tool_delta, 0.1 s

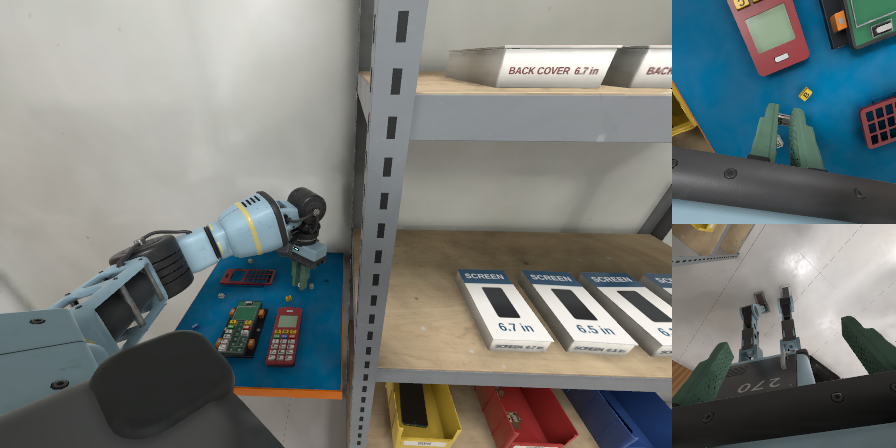R 224 190 -37, 0 100 -1, 78 0 -63, 110. L -92 487 509, -12 98 -16, -82 -1 58, 13. Base. Head 39 32. Camera 547, 0 52 85, 100 0 0

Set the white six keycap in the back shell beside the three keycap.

R500500500 L538502508491500548497 B500500500
